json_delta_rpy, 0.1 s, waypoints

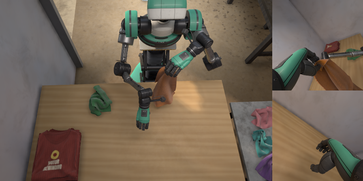R 662 -128 1002, 2 0 -100, 100 -9 2, 57, tips 15 11 124, 21 83 126, 4 83 125, -13 83 122, -27 86 110. L 473 -9 1293, 21 -31 -93, -51 77 -38, 0, tips 15 -46 121, 21 -61 126, 4 -59 126, -13 -53 122, -27 -55 109. Base. Camera 963 -195 2176, -40 1 -92, 2 100 0

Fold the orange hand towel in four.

{"right": {"position": {"x": 0.5, "y": -1.6, "z": -1.3}, "rotation": {"roll": 0.2, "pitch": 0.9, "yaw": 0.0}, "grip": 0.59, "thumb": {"thumb_x": 0.1, "thumb_y": -0.3, "thumb_z": 0.0}, "index": {"index_x": -0.1, "index_y": -0.6, "index_z": -0.1}, "middle": {"middle_x": 0.0, "middle_y": -0.1, "middle_z": 0.0}, "little": {"little_x": 0.1, "little_y": -0.9, "little_z": 0.0}}, "left": {"position": {"x": 0.7, "y": -1.9, "z": -0.2}, "rotation": {"roll": 0.1, "pitch": 0.0, "yaw": 0.0}, "thumb": {"thumb_x": 3.9, "thumb_y": -21.6, "thumb_z": -11.2}, "index": {"index_x": -0.8, "index_y": 18.4, "index_z": -7.7}, "middle": {"middle_x": 0.9, "middle_y": 10.0, "middle_z": -4.3}, "ring": {"ring_x": 0.0, "ring_y": 0.1, "ring_z": 0.0}, "little": {"little_x": 0.1, "little_y": -0.9, "little_z": 0.0}}, "base": {"forward": -0.1, "left": 0.3, "turn_left": 0.0}}
